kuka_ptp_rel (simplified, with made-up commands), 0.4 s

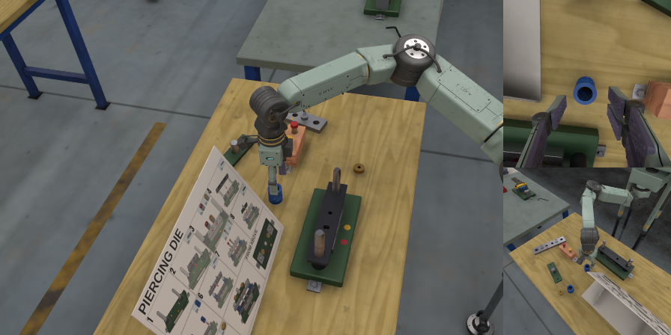R joints 37 108 -94 83 -71 90 37, 798 50 78, -1 -1 -100, 13 -99 1, 58. Torso joints 591. Base. Camera 520 863 1048, 26 -63 -73, -95 -30 -8

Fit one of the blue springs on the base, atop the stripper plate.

PTP_REL {A1 -0.39, A2 -0.42, A3 -0.28, A4 -0.68, A5 0.01, A6 -0.21, A7 0.60}
